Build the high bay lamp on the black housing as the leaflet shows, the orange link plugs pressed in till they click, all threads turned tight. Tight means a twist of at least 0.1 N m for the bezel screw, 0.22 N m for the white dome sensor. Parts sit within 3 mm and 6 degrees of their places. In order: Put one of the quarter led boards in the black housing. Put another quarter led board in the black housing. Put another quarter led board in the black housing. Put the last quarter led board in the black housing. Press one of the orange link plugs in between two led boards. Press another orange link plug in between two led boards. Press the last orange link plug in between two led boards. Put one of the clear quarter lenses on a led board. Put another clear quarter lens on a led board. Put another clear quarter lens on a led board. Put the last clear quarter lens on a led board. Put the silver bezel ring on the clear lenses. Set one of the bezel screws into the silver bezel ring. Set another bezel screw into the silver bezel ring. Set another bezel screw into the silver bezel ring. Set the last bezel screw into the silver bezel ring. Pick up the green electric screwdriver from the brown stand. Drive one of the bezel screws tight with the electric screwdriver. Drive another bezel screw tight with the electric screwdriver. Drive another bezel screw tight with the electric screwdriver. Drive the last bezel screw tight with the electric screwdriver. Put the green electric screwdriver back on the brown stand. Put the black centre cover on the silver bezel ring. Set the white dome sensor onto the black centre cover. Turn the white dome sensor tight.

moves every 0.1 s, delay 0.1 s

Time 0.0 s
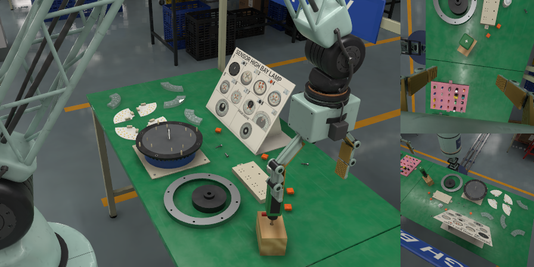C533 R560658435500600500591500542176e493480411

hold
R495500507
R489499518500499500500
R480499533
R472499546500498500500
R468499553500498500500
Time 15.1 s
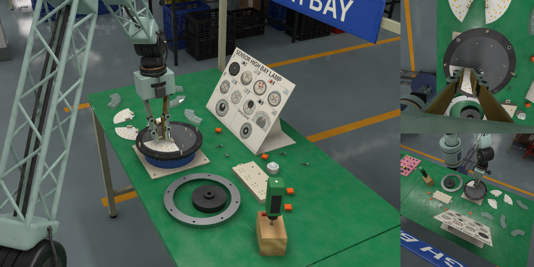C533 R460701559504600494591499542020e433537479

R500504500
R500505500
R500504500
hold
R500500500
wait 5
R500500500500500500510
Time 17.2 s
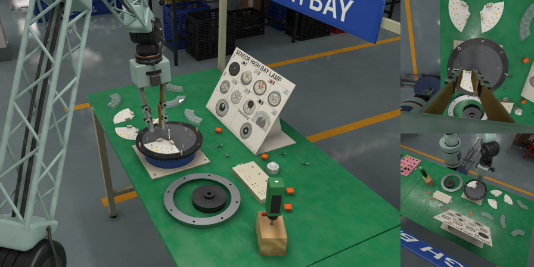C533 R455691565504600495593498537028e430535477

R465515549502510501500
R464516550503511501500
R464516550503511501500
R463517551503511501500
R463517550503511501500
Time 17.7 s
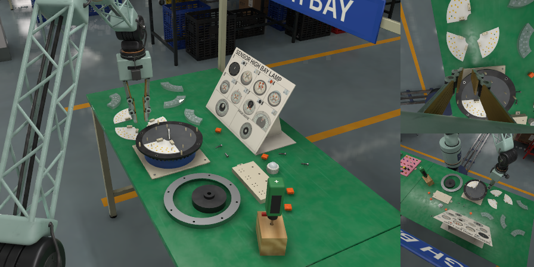C533 R437698591502600496598499519028e423548494

R466520547504510501500
R472528539504508502500
R480533528504506502500
R490530515
R496521505
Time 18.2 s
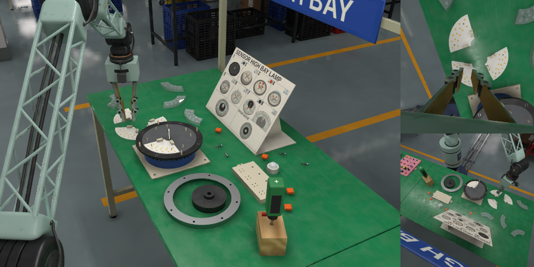C533 R422711611501600498600499504028e415566510

R500512501
hold
R500500500
hold
hold
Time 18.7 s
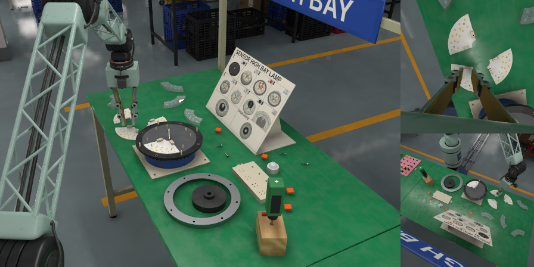C533 R422715612500600500600500504028e415568512

R500507501
R499513501
R499516501
R500512500
R501507500
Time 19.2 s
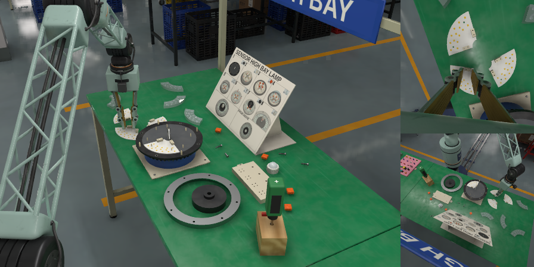C533 R422720612500600500600500504028e415570514

hold
hold
R499500500500500500482
hold
R500500500
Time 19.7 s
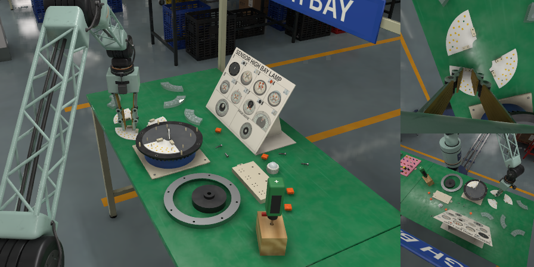C533 R422721612500600500600500504025e415571514

hold
hold
hold
R500487499500501500500
R502472497500503500500
R510457489500509500500
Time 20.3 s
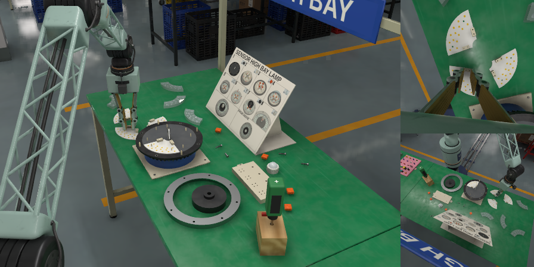C533 R422720612500600500600500503020e415570514

R520454481499517500500
R531459469499527500500
R538470462499534500500
R542478457499537500500
R543479456498538500500
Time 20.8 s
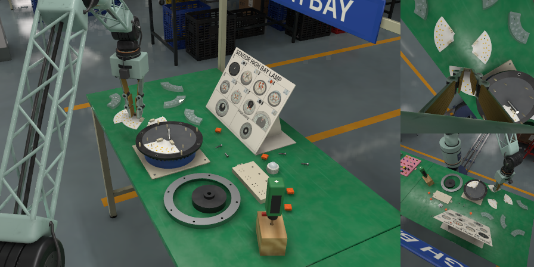C533 R434699600500600502594500466020e421552499

R543480457498538500500
R541483459497536500500
R534495465497530500500
R526508474497523500500
R515519486498513499500
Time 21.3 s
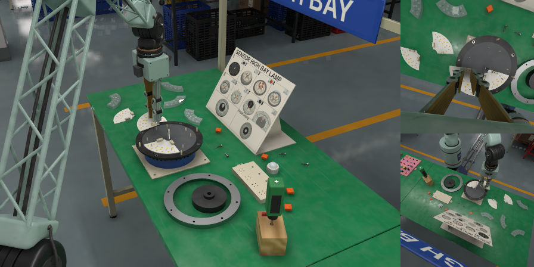C533 R455690578499600502553502415020e432539482

R506521494498505499500
R501515499
R501506500500500499500
R500500500
hold
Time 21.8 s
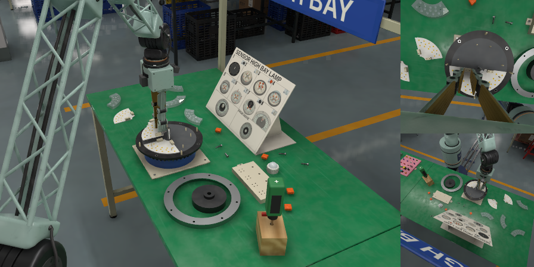C533 R459698574500600499542500409020e434541484

hold
hold
hold
R500502500499501500500
R500504500499501501500
R500506500
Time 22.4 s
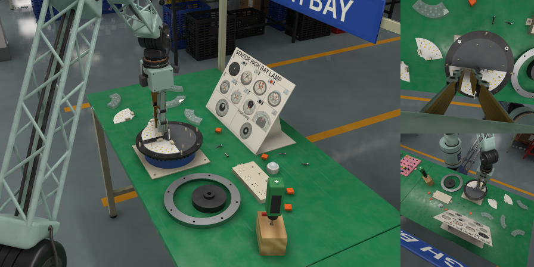C533 R459698574500600500542500409020e434541484

R501506500
R500506500
R500506500
R500506500
R500506500
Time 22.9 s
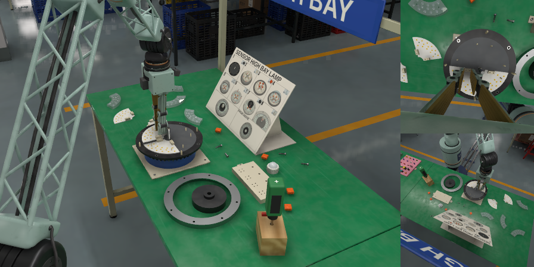C533 R459701574499600499542500409020e435543486

R500504501
R500500500
hold
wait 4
R500500501500500500510
R500500501500500500507
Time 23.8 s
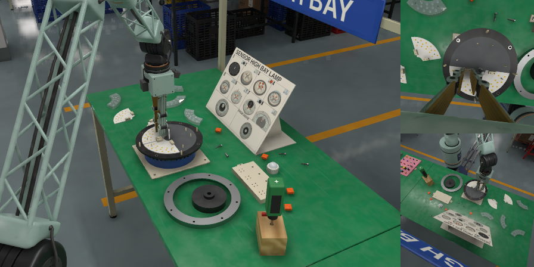C533 R459703574499600499542500409020e435543486

hold
hold
hold
R500492500
R500480500
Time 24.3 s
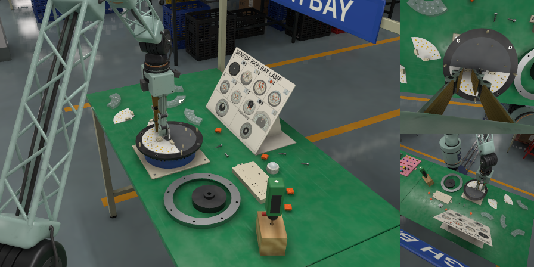C533 R459703574499600499542500409028e435543487

R496472506
R490472515
R482484529499499500500
R475498541
R470510550500498500500
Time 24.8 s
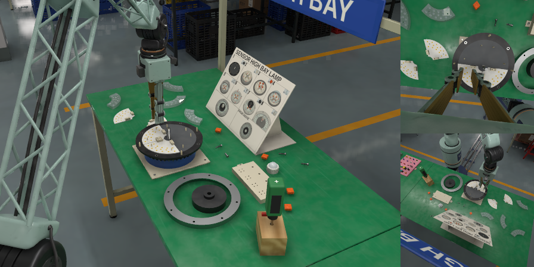C533 R455691580499600500542500409028e432541485

R468513553
R467514554501498500500
R467515554502498500500
R467514554
R467513554503499500500
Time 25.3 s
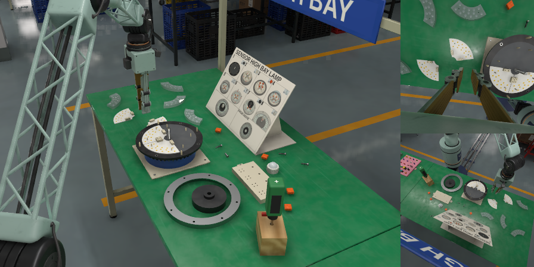C533 R439697608500600497545498411028e424560505

R466515554502498500500
R467514553502498500500
R471520548
R477529539503499501500
R485532526503499501500
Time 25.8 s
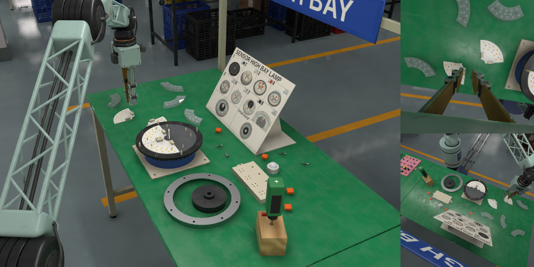C533 R422703635501600497547497412028e415587524

R493528513
R497518504
R499509501
hold
hold
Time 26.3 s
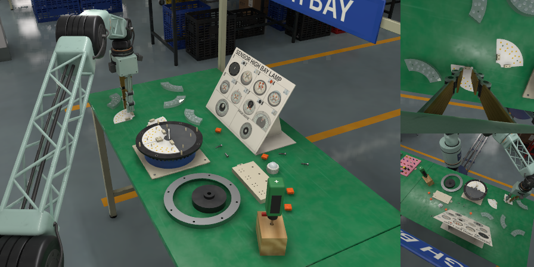C533 R418715642500600499548499412028e413598529

R500501500
hold
hold
R500501500
R500506500
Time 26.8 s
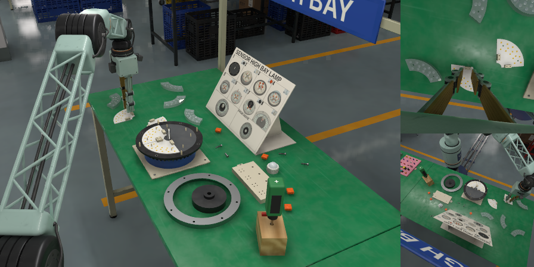C533 R418715642500600500548500412028e413597529

R500512500
R500515500
R500513500
R500507501
hold
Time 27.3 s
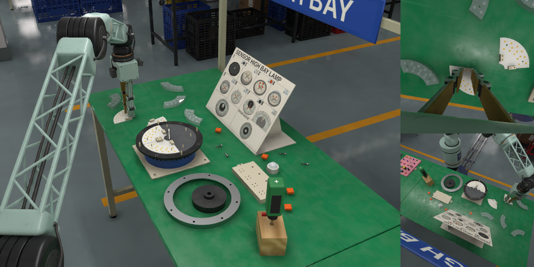C533 R418721642500600500548500412028e413600530

hold
R500500499500500500482
hold
R500500500
hold
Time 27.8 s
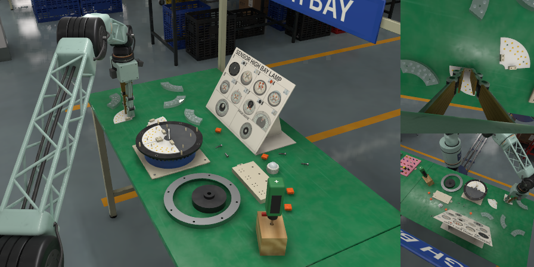C533 R418722642500600500548500412021e413600530

hold
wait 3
R501488499
R503476497500502500500
R509466489500507500500
R517467480500514500500
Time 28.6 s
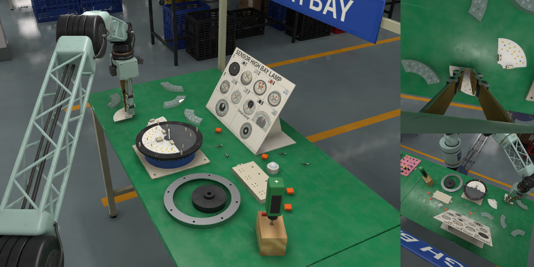C533 R419717641500600500547500412020e413597529

R528472468500522500500
R535479459499528500500
R537485456499531501500
R537485455498531501500
R537484456498531500500
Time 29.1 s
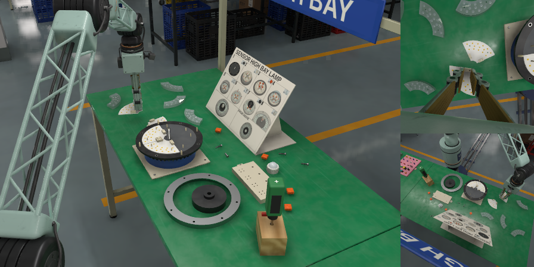C533 R433704624500600502506502400020e421572515

R538485456497531500500
R538485456497531500500
R538485456497530500500
R538485456497530499500
R538485456498531499500
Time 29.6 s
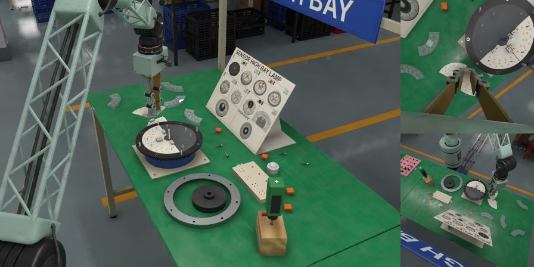C533 R453696600499600502450501413020e432554498

R536486457498530500500
R535489459498528500500
R529501468498523500500
R521513477498517499500
R511521488498509499500
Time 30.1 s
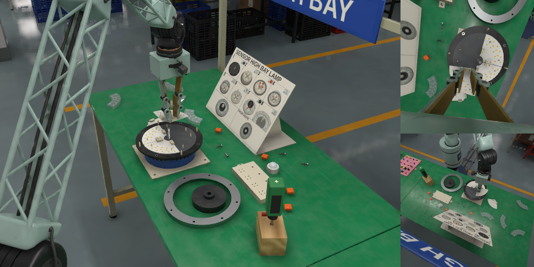C533 R471690578499600502413500450020e440542483

R504520496498503499500
R501513500499501499500
R500505500
hold
hold
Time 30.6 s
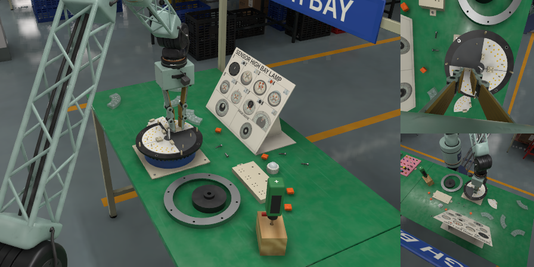C533 R474698575500600500409500458020e443544485

hold
R501501500
R501503499
R500504499500500501500
R500505500
R500505500
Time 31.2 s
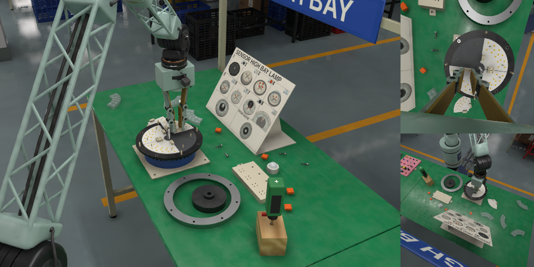C533 R474699575500600500409500458020e443544485

R500505500
R500504500
R500505500
R500505500
R500505500
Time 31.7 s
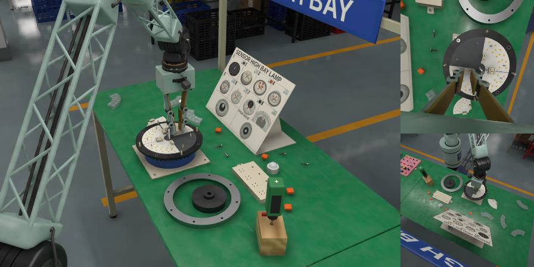C533 R474702575499600500409499458020e444545486

R500503500
R500500500
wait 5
R500500500500500500510
R500500500500500500507
hold
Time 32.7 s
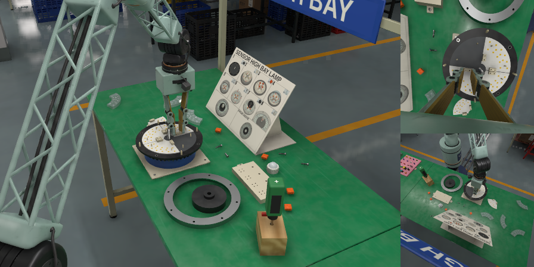C533 R474703575499600500409499458028e444546487

hold
R500498500
R500488500
R499478502
R496472508500499500500
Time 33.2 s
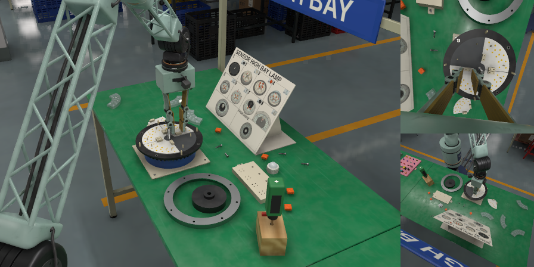C533 R474700575499600500409500458028e443545486

R491475517499497500500
R483487530499495500500
R476501541500494500500
R472510548500493500500
R471512551500492500500
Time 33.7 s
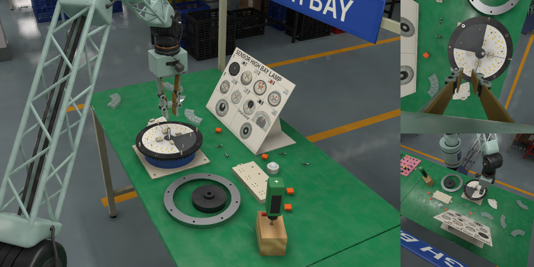C533 R466692589500600499413499451028e439547490

R471513552501492500500
R471514552502492500500
R472516550502492500500
R473523547502493500500
R478533537502495500500
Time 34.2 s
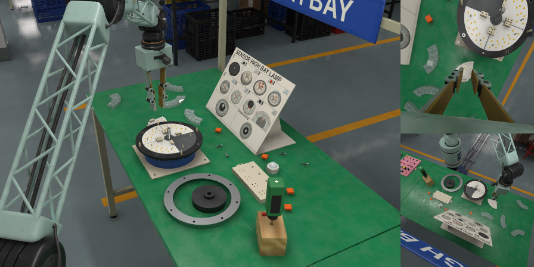C533 R452699616500600498421499439028e432566509

R485539525503496500500
R493536514
R497525505
R499513501
hold
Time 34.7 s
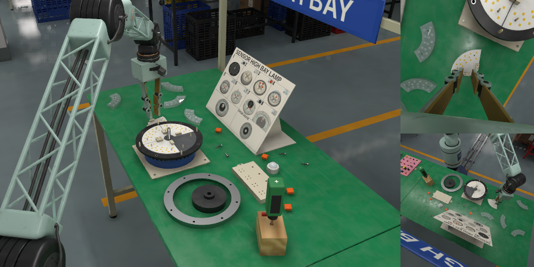C533 R446715625500600499423500436028e429582520

R500502500
hold
hold
R499506500
R499512501
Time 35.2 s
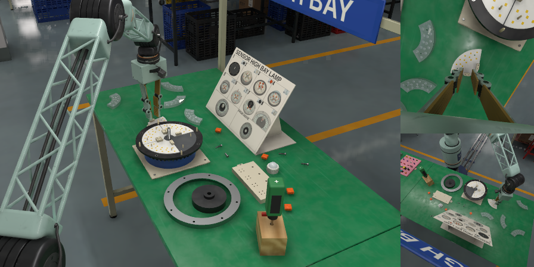C533 R446716625500600500423500436028e429582519

R499516501
R500513500
R500507500
R500502500
hold
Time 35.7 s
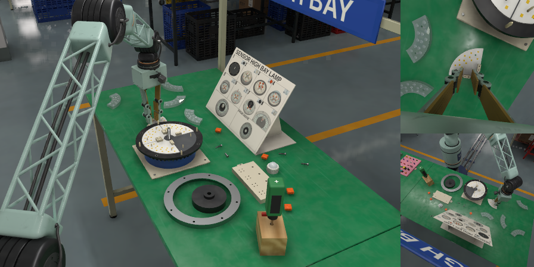C533 R446722626500600500423500436028e429585521

R500500500500500500482
hold
hold
hold
hold
hold
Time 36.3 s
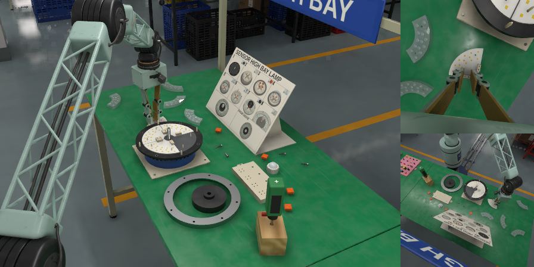C533 R446722625500600500423500436021e429585521

hold
hold
R500487500
R501472498
R504454493500501500500
R507447486499502500500
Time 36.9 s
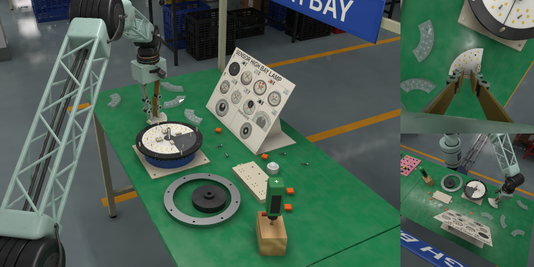C533 R446714625500600501423501436021e429581519

R513445475499503501500
R519453466499504501500
R525465456498506501500
R528474449498507500500
R530483446498507500500
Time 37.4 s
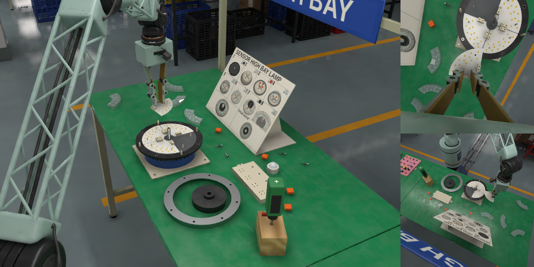C533 R456690608500600502418501442021e432559503

R531487444497507500500
R532491444497507500500
R531491445497507500500
R529495449497507500500
R525503455497506499500
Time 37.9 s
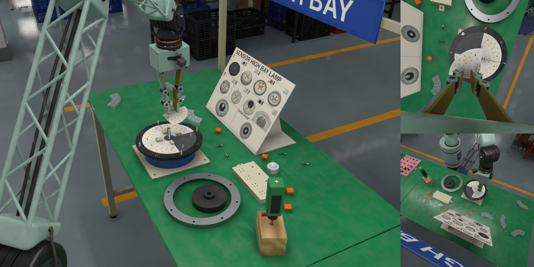C533 R472683579499600502412500453021e439541482

R517520469498504499500
R510534482498502499500
R504536493
R501527498
R500513500
